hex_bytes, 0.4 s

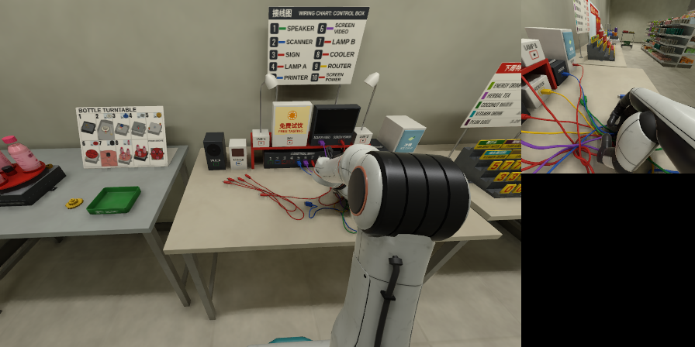R 375 599 653, 9 86 50, 98 0 -17, 7, tips 25 46 154, 25 87 157, 9 62 105, -14 57 94, -30 55 85. Base. Head -3 37. Camera 622, 0 60 80, 100 0 0

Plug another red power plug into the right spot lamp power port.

7E480B827800800800F36800800800800800800800800800800800800800800800800800800800800
